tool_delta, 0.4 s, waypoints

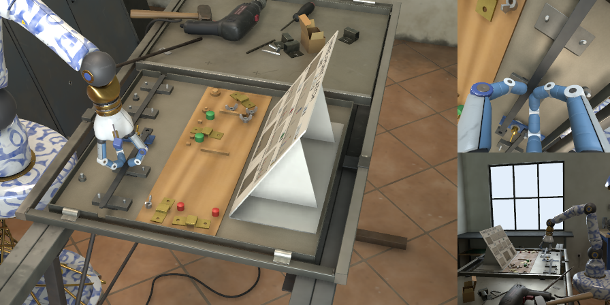R -229 1086 1376, 15 99 -4, -95 15 26, 7, tips 0 -21 134, 6 4 132, -6 4 133. Base. Camera 2024, 1 61 80, 100 -1 0

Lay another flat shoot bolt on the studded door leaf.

R500500506501499500493t500509494i491494492m509494493
